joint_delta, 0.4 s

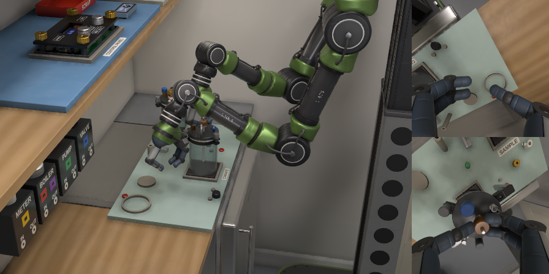R joints -37 23 102 11 -96 161, 487 99 192, -8 -15 -99, -49 -85 17, 13, tips 0 -16 128, 12 15 130, -12 15 130. L joints 6 12 110 -28 -92 -142, 546 320 156, 0 0 -100, 61 79 0, 28, tips 0 23 129, 12 -22 130, -12 -22 131. Torso joints 699. Base. Camera 124 1795 1117, 18 -85 -49, -98 -21 0

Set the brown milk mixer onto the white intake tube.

R500501499500499500498t500500500 L500500500500500500501t500499500i500500500m500500500 B500500500
